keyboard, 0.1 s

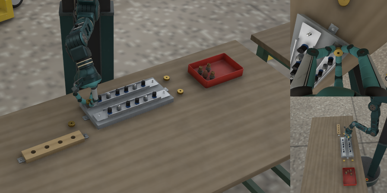R -172 1187 1441, 0 100 1, -59 -1 81, 19, tips 0 -18 152, 15 8 152, -16 9 152. Base. Camera 1229, 2 63 78, 100 -4 0

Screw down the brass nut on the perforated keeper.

> a1 s1 e1 x15 thumb 0 -6 3 index 7 4 4 middle -9 5 5
